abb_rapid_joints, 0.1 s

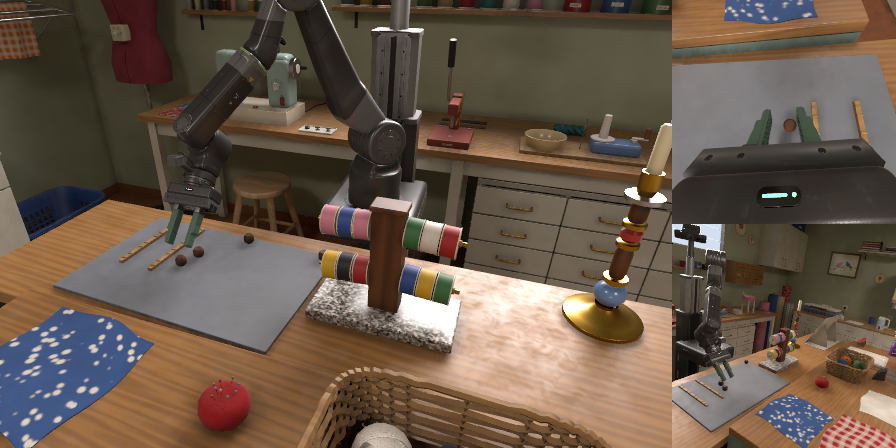R joints 43 39 92 69 31 82, 517 -316 73, 71 -1 -71, -2 -100 -1, 35. Torso joints 406. Base. Camera 1212 255 570, -84 -27 -48, -31 95 0
MoveAbsJ [43.3,39.2,91.9,68.5,31.1,82.2], vmax, fine, tool0;
g_MoveTo 35.5;
Set_torso [406.3];
Set_base [0.0,0.0,0.0];

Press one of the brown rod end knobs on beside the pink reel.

MoveAbsJ [43.5,39.6,91.5,68.5,30.8,81.8], vmax, fine, tool0;
Set_base [0.0,-0.1,0.0];
